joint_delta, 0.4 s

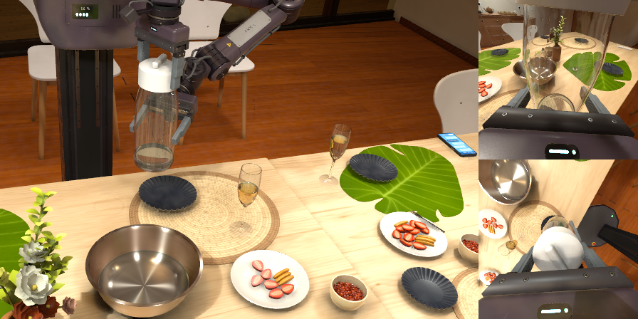R joints 135 -6 -117 76 -71 50 50, 478 64 330, 0 -1 -100, -87 -49 0, 84. L joints 84 67 -120 132 16 -24 -110, 482 61 192, 71 -62 -33, -66 -75 0, 94. Torso joints 656. Camera 1493 -249 813, -75 39 -54, 39 91 13

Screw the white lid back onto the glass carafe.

R496504501504507495856486 L501501501503498498503486 T501
